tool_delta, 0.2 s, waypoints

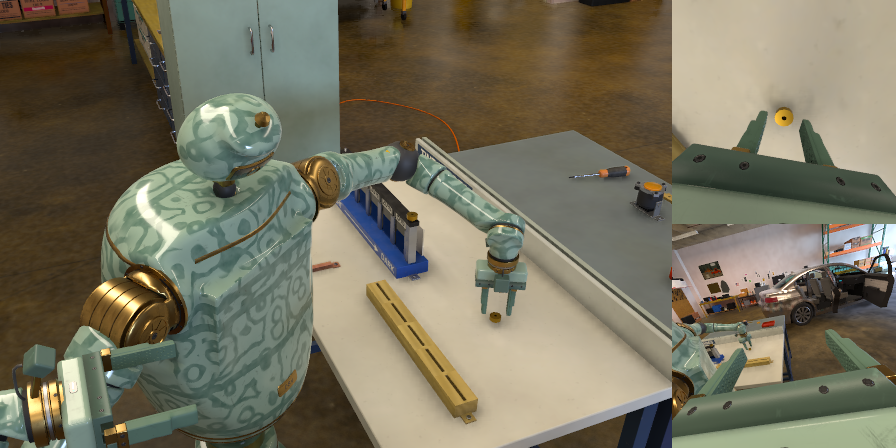R -194 547 575, 92 7 39, 39 -3 -92, 110. L 360 988 1267, 0 100 -1, 99 0 -15, 46. Base. Camera 1025, -1 51 86, 100 2 0

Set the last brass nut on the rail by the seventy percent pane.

R500500500 L500500514500500501500 B500500500
